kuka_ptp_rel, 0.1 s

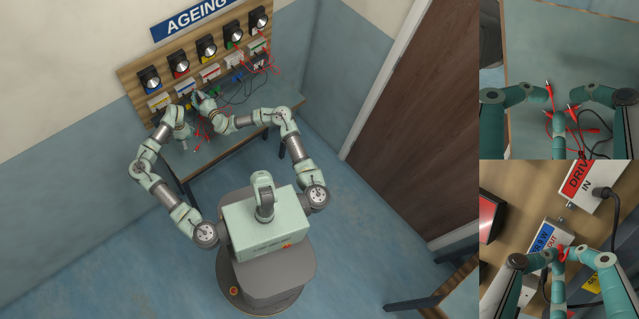R joints 96 7 -112 81 12 -66 -47, 748 79 1019, 95 31 0, 0 0 -100, 4, tips 0 -9 146, 12 9 145, -6 3 146. L joints 94 32 -88 80 -126 116 67, 576 200 899, 0 0 -100, 53 85 0, 30, tips 0 23 133, 20 -11 133, -20 -12 133. Torso joints 264. Base. Camera -291 160 2298, 44 -12 -89, -32 -95 -3

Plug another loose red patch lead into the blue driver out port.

R: PTP_REL {A1 -0.07, A2 -0.11, A3 -0.02, A4 -0.20, A5 -0.08, A6 0.09, A7 0.03}
R: GRIP(14.6)
